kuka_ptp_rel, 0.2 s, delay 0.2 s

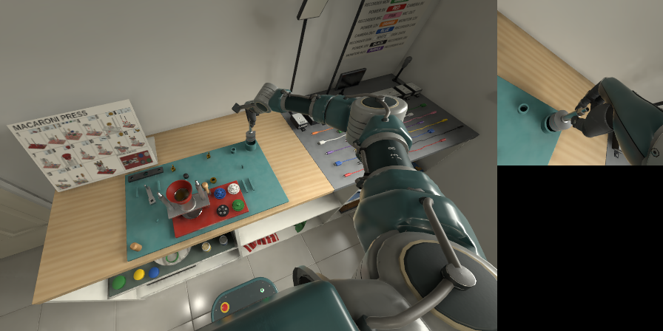R joints 73 43 -93 67 60 -40 40, 702 -261 175, 1 0 -100, 100 -1 1, 2, tips 15 35 124, 16 58 126, 7 45 63, -10 43 56, -22 42 51. Torso joints 852. Base. Camera 122 -31 762, 53 -20 -83, -36 -93 0

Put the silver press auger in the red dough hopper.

PTP_REL {A1 2.31, A2 1.25, A3 -1.20, A4 8.68, A5 -3.79, A6 -4.90, A7 7.60}
GRIP(0.4)
